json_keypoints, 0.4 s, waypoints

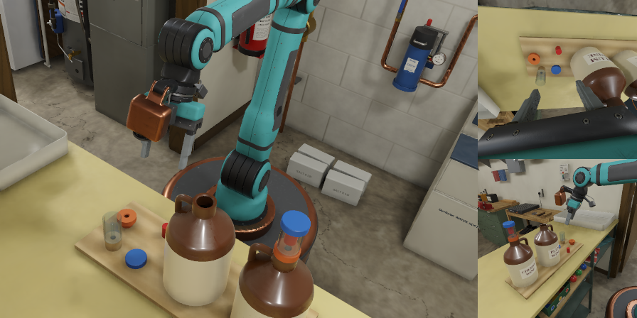R 535 -147 1023, 37 -4 -93, 13 99 0, 70. Camera 1217 45 1591, -79 -5 -61, -17 98 14
{"arm": {"points": [490.7, -141.2, 1134.6, 528.7, -191.2, 1022.8, 540.4, -101.9, 1023.2]}}

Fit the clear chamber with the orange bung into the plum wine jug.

{"arm": {"points": [461.1, -201.0, 1009.6, 523.8, -262.7, 916.5, 544.9, -175.2, 916.2]}}
